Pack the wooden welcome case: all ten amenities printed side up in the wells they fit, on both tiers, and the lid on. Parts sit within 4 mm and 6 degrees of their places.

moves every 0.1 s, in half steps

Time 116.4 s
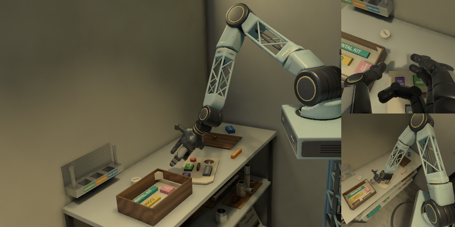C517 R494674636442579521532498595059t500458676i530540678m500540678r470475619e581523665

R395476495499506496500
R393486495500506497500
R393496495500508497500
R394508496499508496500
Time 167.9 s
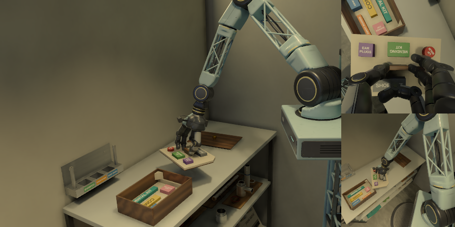C517 R510666640469594488455497589044t500467675i530541678m500535679r470475619e586498649

R472494474499460501500
R471496472500460500500
R471498470500460500500
R471498470499460501500
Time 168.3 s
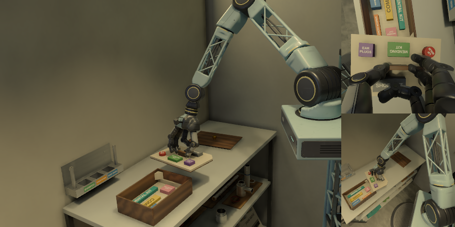C517 R504666634475594479430497571044t500467675i530541678m500535679r470475619e586504654

R471498472499460501500e499538531
R472498471500460500500e492540527
R471498470500460500500e487538521
R471498470499460501500
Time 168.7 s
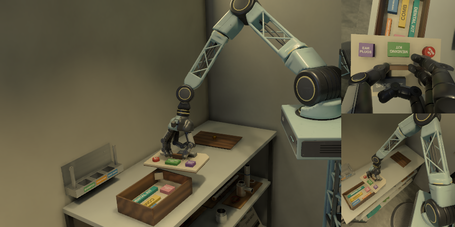C517 R498666627483594472412498547044t500467675i530541678m500535679r470475619e584512660

R471498470499460501500
R470498471500460503500
R471498472501462501500
R483498483500476500500
